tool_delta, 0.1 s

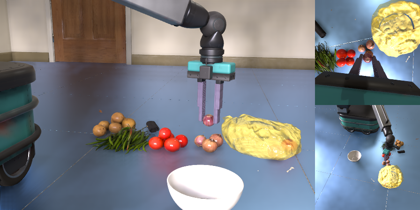R 155 261 924, 1 100 0, 84 0 -54, 36. Camera 362, 0 23 97, 100 0 0

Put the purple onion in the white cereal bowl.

R467513467500500500496
